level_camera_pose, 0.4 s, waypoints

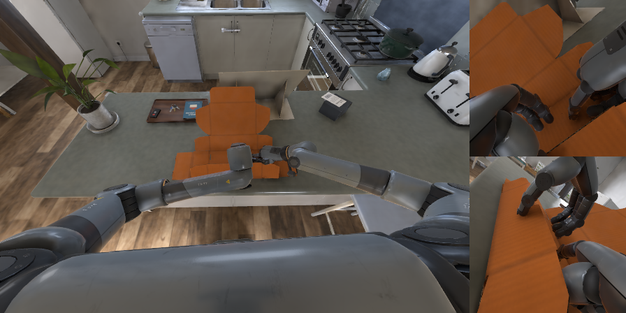R 130 654 384, -18 98 9, -87 -21 45, 0, tips 36 77 94, 30 111 120, 6 40 65, -13 37 59. L 29 598 365, 1 100 0, 4 0 -100, 59, tips 16 -5 123, 27 -80 125, 6 -80 124, -16 -80 121. Base. Head -4 57. Camera 651, 0 84 54, 100 0 0
R532663346482598509413479545000t500500500i500500500m500500500r500500500 L507649341501600500504500400059t500500500i500500500m500500500r500500500 B500500500 E500500

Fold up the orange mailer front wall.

R533666346485599507412483545000t499500500i499490503 L508648327501600500504500400048t502489501
